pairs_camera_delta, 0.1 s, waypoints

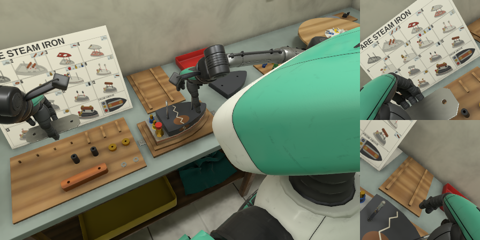R 29 -71 770, 2 66 75, -45 -66 60, 96, tips 15 -12 123, 24 105 124, 6 106 125, -10 40 66, -21 39 60. L -316 16 603, 10 63 77, 46 66 -60, 47, tips 14 -16 124, 21 -78 125, 4 -78 125, -13 -79 122, -28 -75 109. Base. Camera 655, -2 -67 -75

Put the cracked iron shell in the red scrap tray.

R: position x=+3 y=+32 z=+37 rotation rx=-0.2 ry=+0.1 rz=-0.2 thumb thumb_x=+0 thumb_y=+0 thumb_z=+0 index index_x=-1 index_y=+0 index_z=+0 middle middle_x=+0 middle_y=+0 middle_z=+0 ring ring_x=-1 ring_y=+0 ring_z=+1 little little_x=+1 little_y=-1 little_z=+1 | L: position x=+0 y=-1 z=-1 rotation rx=-0.5 ry=+0.1 rz=-0.1 grip=-15 thumb thumb_x=+0 thumb_y=-18 thumb_z=-3 index index_x=+0 index_y=+10 index_z=-2 middle middle_x=+0 middle_y=+4 middle_z=-2 ring ring_x=+0 ring_y=+3 ring_z=+0 little little_x=+0 little_y=+0 little_z=+0 | base forward=+0 left=+0 turn_left=+0.0
